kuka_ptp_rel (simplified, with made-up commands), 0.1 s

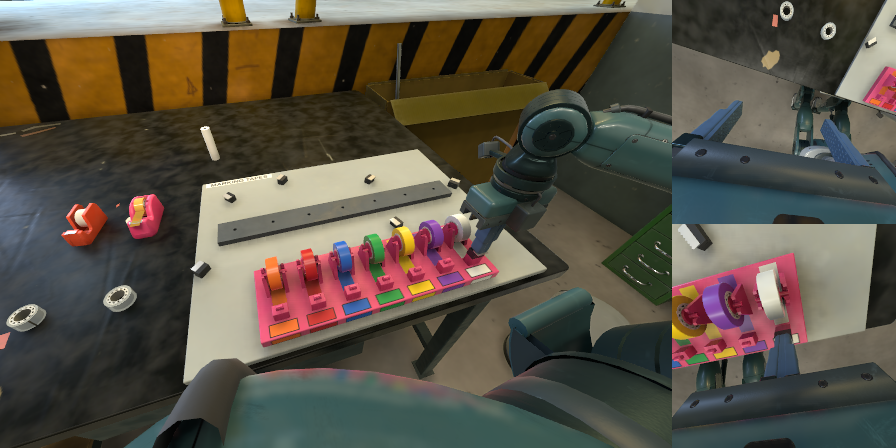R joints 109 96 -101 135 94 -98 -136, 280 -368 84, -1 0 -100, -8 -100 0, 0. L joints 12 127 19 114 -43 100 -150, 289 337 311, 0 0 -100, 0 -100 0, 110. Torso joints 267. Base. Head -22 45. Camera 105 -30 418, 66 -27 -70, -37 -93 0

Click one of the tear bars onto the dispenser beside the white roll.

R: PTP_REL {A1 0.19, A2 -0.09, A3 0.45, A4 -0.10, A5 0.46, A6 -0.46, A7 0.03}
L: PTP_REL {A1 -0.05, A2 0.00, A3 0.00, A4 0.02, A5 -0.02, A6 -0.04, A7 0.01}
